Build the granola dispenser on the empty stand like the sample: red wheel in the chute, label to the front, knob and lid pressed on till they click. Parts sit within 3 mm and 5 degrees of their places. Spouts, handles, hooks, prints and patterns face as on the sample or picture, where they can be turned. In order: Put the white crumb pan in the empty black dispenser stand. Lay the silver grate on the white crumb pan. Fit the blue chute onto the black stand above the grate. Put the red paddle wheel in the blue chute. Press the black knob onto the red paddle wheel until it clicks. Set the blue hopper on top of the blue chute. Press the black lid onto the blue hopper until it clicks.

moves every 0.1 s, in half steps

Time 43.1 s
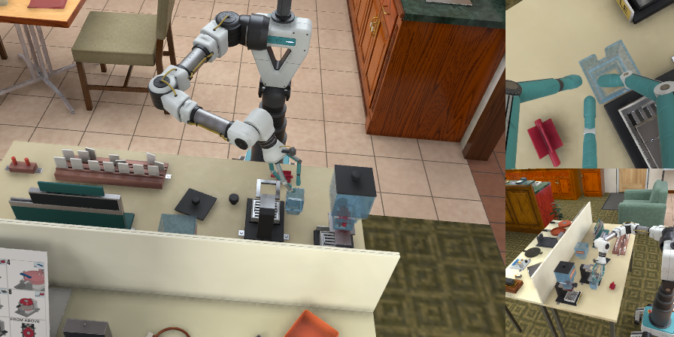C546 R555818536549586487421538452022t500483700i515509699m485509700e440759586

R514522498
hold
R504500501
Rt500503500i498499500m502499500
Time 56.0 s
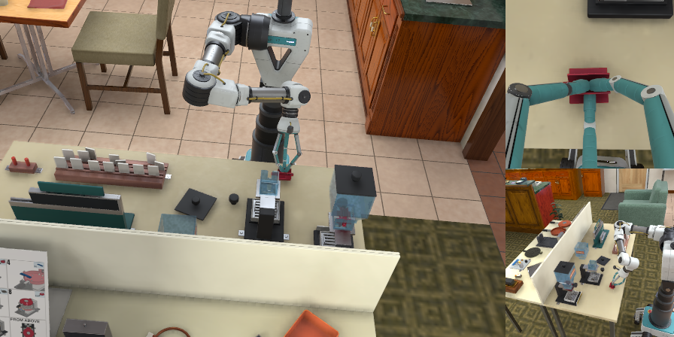C546 R549828567498587451416525548000t500494699i504502699m493504699e470742573

R471422472514528491500
R464416462517538488500
R462416461518542486500
R466420462518544486500
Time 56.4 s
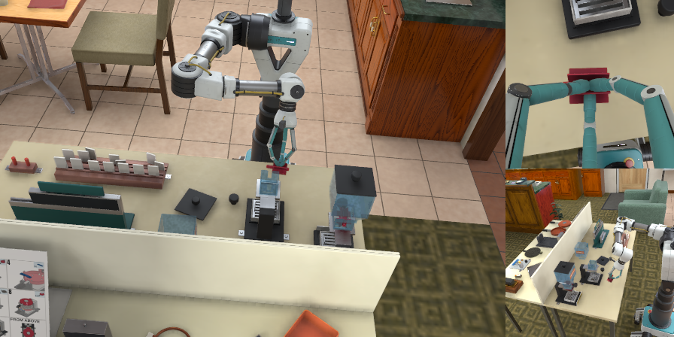C546 R542814562495592461430525567000t500494699i504502699m493504699e460737575

R471422462515544487500
R477424465514546488500e472472514
R481426465513546490500
R486428466513548490500
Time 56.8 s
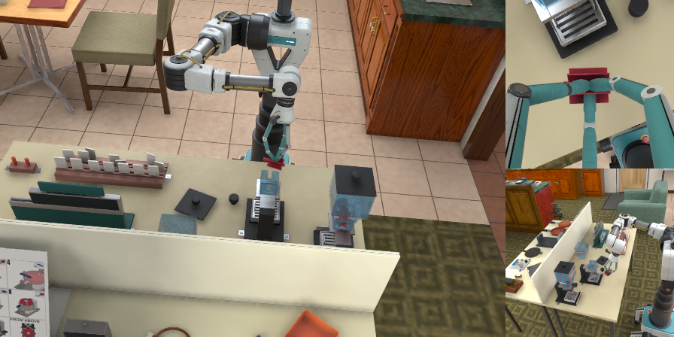C546 R538802556493595471452523585000t500494699i504502699m493504699e455733578

R489430469511546489500
R489430469510546490500
R490430467510546490500
R490432467510548490500
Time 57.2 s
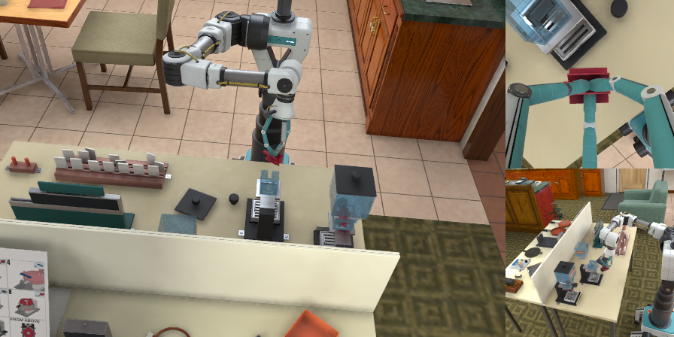C546 R535792551492597478475519595000t500494699i504502699m493504699e454729579

R491436466510548490500
R491440463512548491500e502472504
R492444458512548491500e505456506
R491448453510548490500e505458506
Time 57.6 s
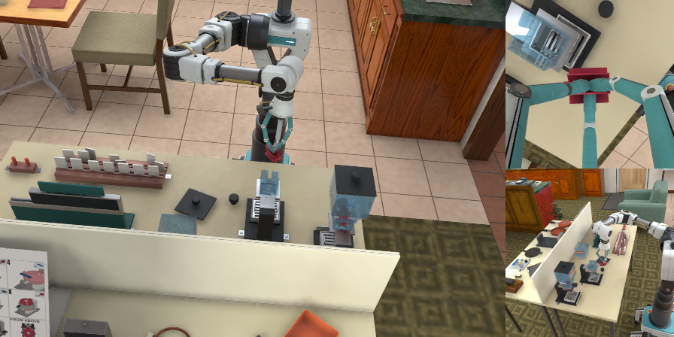C546 R533781545493599488507512599000t500494699i504502699m493504699e455724579

R491454450509546492500
R489464441509546492500
R490474431512546491500
R490488421512548491500
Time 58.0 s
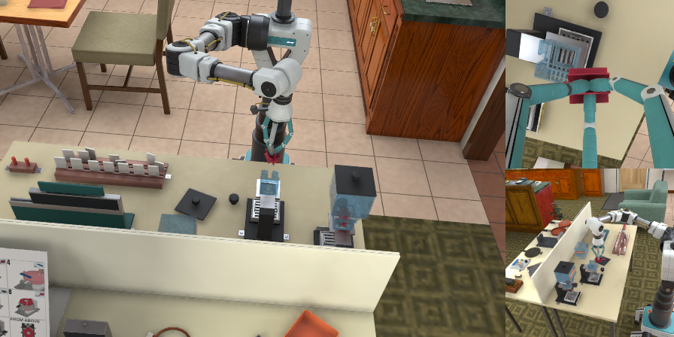C546 R532776535496600496534505594000t500494699i504502699m493504699e457720579

R490500414512546491500
R491510423508540493500
R493516440506530495500
R497514465502518497500t500509497m514493495
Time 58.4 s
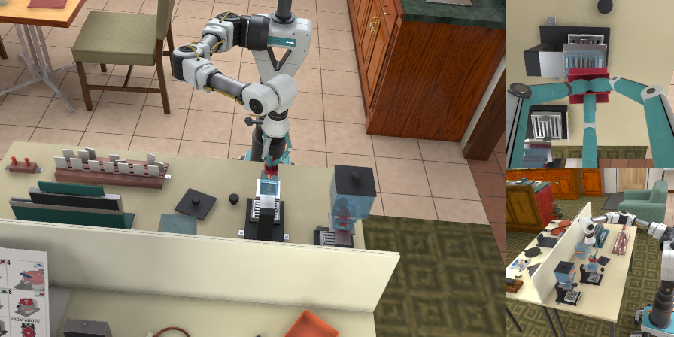C546 R530778523500600503554498584000t500494699i504502699m493504699e462722577

Rm513493495
hold
hold
hold
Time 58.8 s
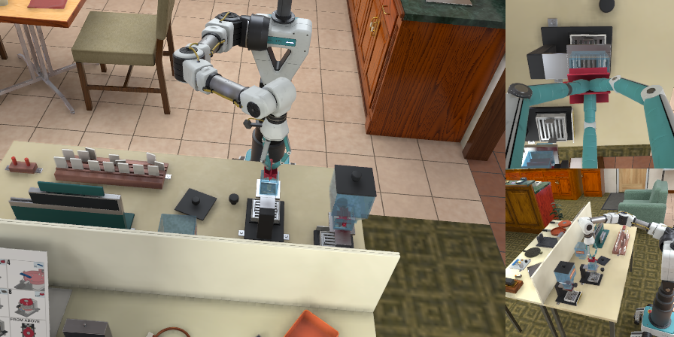C546 R530779521501600503556498583000t500494699i505502699m493504699e463723576

R505512504496504502500
R505530506496506502500
R505548506496506502500
R502558504
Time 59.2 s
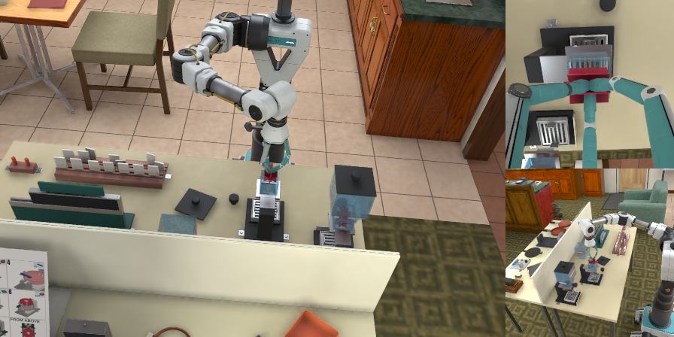C546 R530784522500600501558500582000t500494699i505502699m493504699e462725576

R500556503
R500548503
R503536502
R503528502
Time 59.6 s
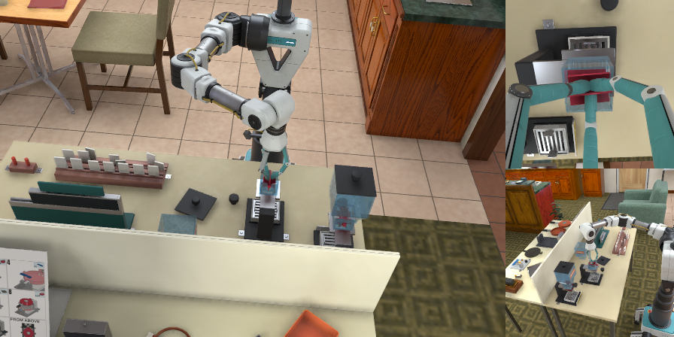C546 R530791522500600500558500581000t500495698i505502699m494505699e461729576

Ri486492494m513491495
R503520500t500509497i485492494m514490494
Rt500511496i483491492m516489493
Ri482490492
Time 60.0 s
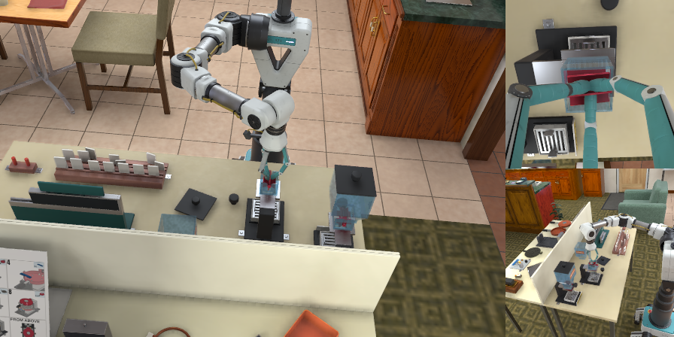C546 R530791522500600500558500581000t500495698i505502699m494505699e460730576

Rm517489493
R503518500t500511496
R503512500504500501500
R502500497510500500500
R502496494516502499500
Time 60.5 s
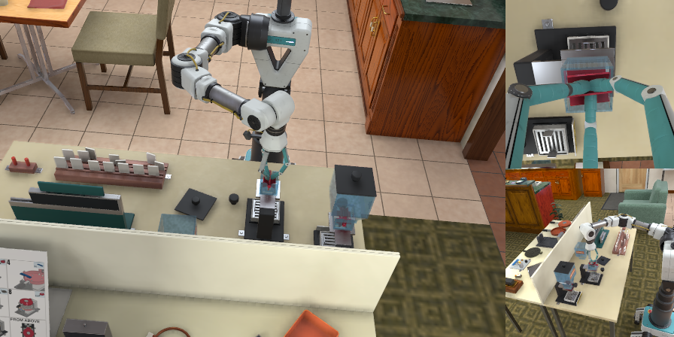C546 R530791522500600502558499581000t500495698i504502699m494505699e461730576

R503496492521502499500
R502498494518502499500
R504498498513500500500
hold
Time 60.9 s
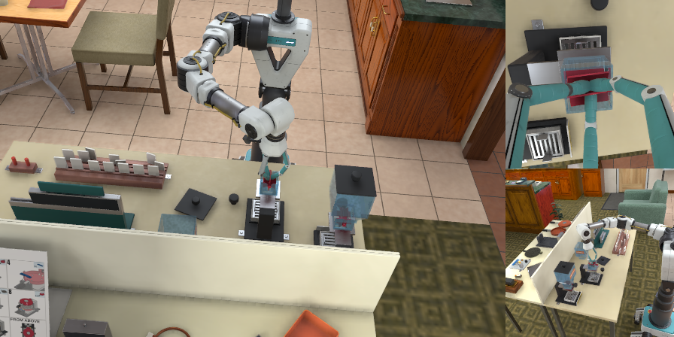C546 R530791521501599512559490580000t500495698i505502699m494505699e466731574

hold
hold
R503498500507502500500m517489492
R503496500513504500500
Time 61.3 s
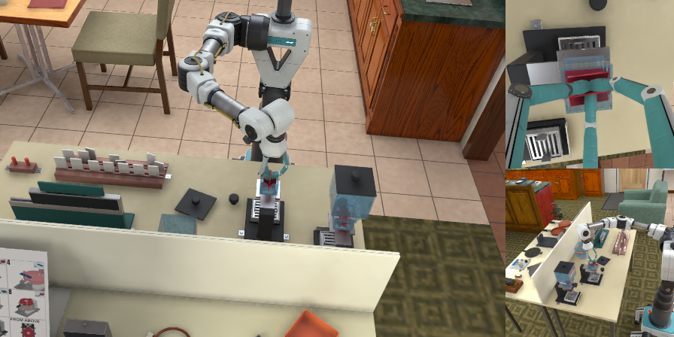C546 R530791521501599513559489580000t500495698i504502699m493505699e467731574

R503500500t500509496i485492493m514490493
R503504500t500507498i488494495m512492495
R502512501
R502518501t500509497i486492494m514491494
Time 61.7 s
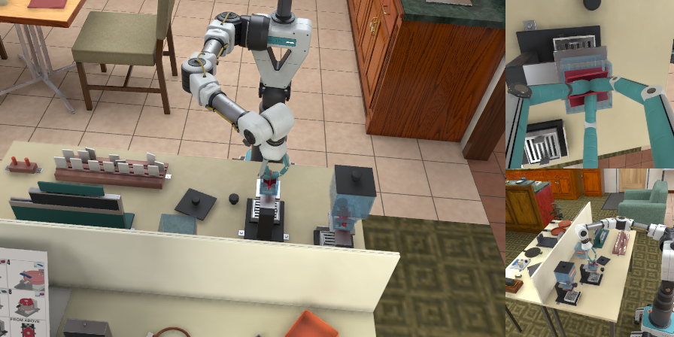C546 R530791521501598518560484578000t500495698i505502699m494505699e469731573

R502522501t500510496i484491492m515489493
R502524501t500511496i482490492m517487492
R503524500502500501500
Rm516488492
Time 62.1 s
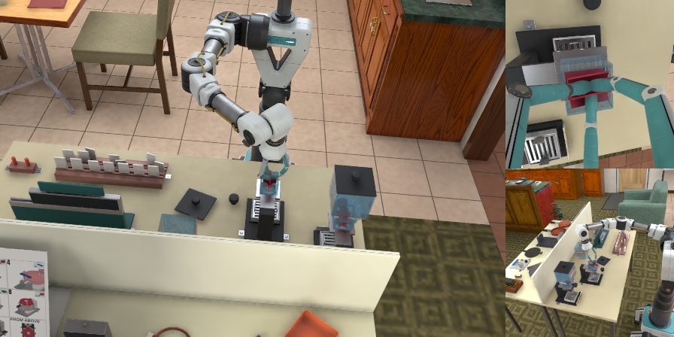C546 R530792522502598518560485578000t500496697i505503699m494506699e469732573

hold
hold
R503508500504502501500
R501496498508502499500
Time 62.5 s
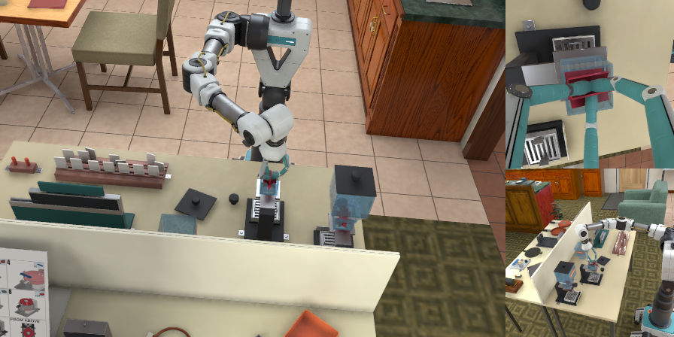C546 R530792522502598519560484578000t500497697i505503699m494506699e470732573

R502490497516502499500
R501488496520502497500
R501490498516502499500
R502494501510502500500t500509497i485492493m514491494
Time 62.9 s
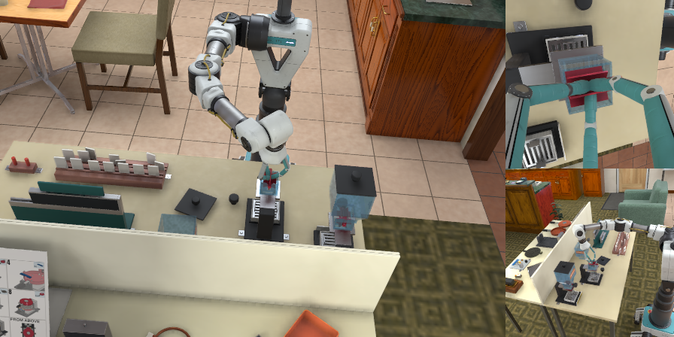C546 R530790521503596528561476575000t500495698i505502699m493505699e476732572

Rt500507497i487494494m512493495
R502496504
hold
hold
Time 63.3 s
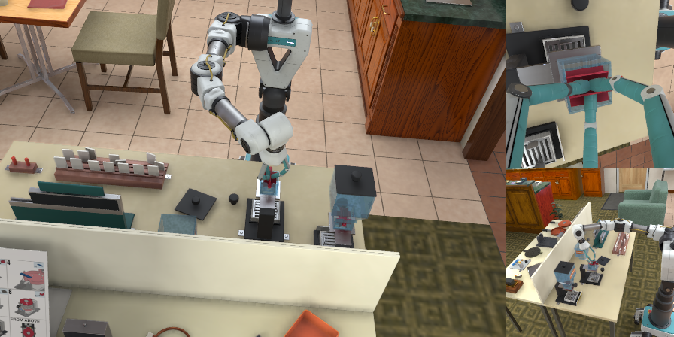C546 R530790521503595530562475574000t500495698i505502699m493505699e477732572

R501498506488500499500
R500498510478502496500
R497500510478502493500
R497502510486502492500
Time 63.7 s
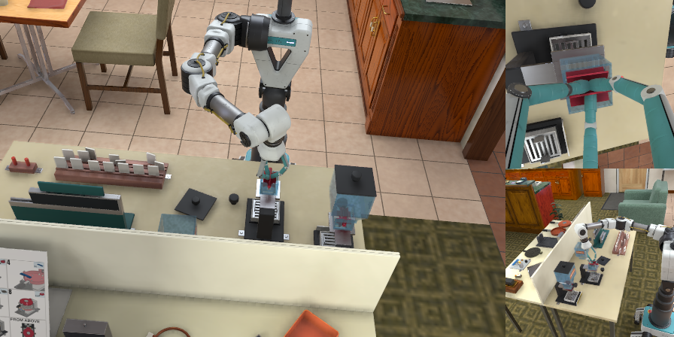C546 R530790522505598520562481576000t500495698i505502699m493505699e469732573

R499510504495500494500
R502514501
R504520501
R503520502
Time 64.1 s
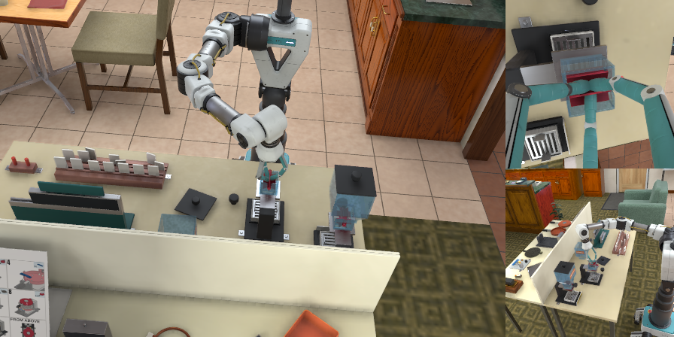C546 R530793522507598519561480577000t500495698i505502699m493505699e466734574

R503518502
hold
hold
Rt500509497i486493494m513492495
hold
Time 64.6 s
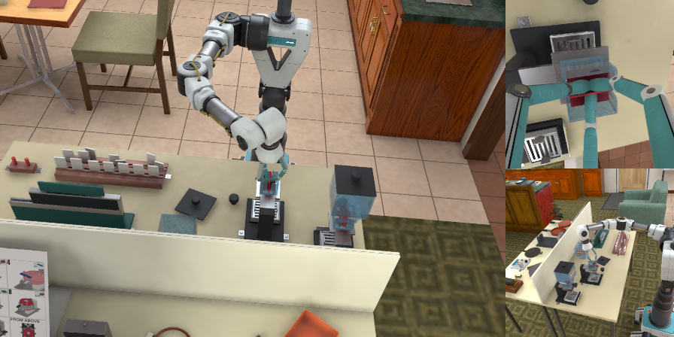C546 R530795522508598519561480577000t500495698i505501699m494505699e466735574

Rt500510497i485492493m515491494
Rt500505498i492496497m507495497
R503498502t500500499i500501500m499500500
R503496502t500499500i501501500m499501500
Rt500498500i501501500m499501500
Rt500498500i502501500m498501500
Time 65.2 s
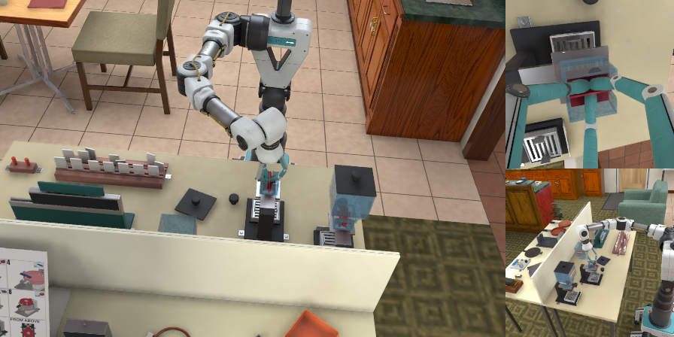C546 R530794522507598519561480577003t500493698i507502700m492506699e466735574

Rt500497500i502502500m498501500
Rt500495501i503502500m496502500
Rt500495501m496503500
Rm495503500
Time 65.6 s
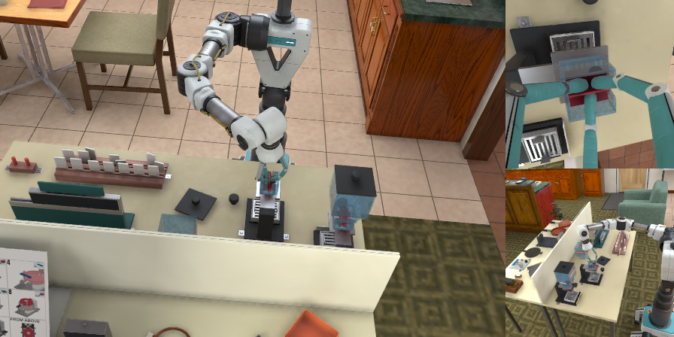C546 R530794522507598519561480577007t500491698i509504700m491506698e466735574

R502500501t500496501m495503501
R502500501t500496500m495503501
hold
Rm495504502
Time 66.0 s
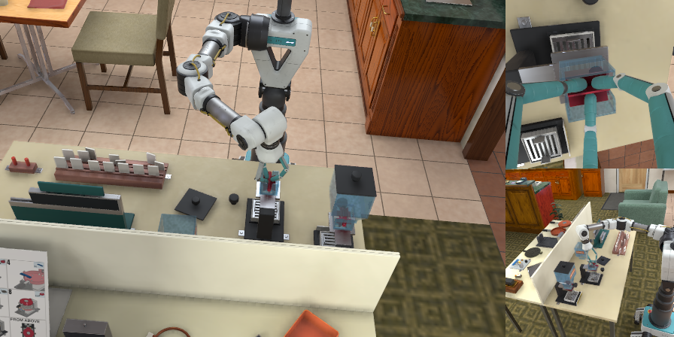C546 R530794522507598519561480577009t500489697i509504699m490507698e466735574

Rt500497501m495504502
Rt500494502i503503500m495502502
Rt500497502i499501499m499499501
R503498502t500502500i494498497m505496498
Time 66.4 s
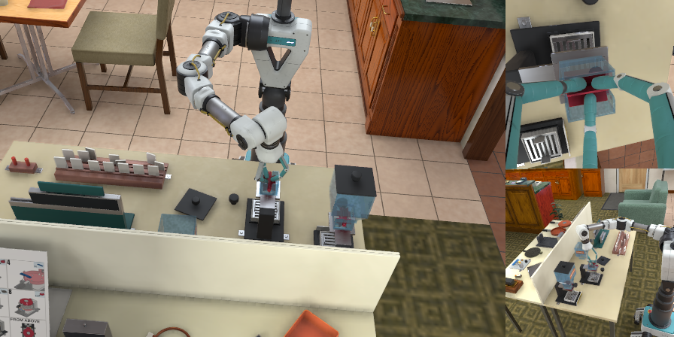C546 R530794522507598519561480577010t500488698i509504699m490506698e466734574

R502472504500498500500t500505498i491496496m508495497
R498442509500494500500t500503499i495498498m504497499
R489432527496482499500t500496502i506505502m496503502
R478448546490468497500t500492503i509507503m493505503
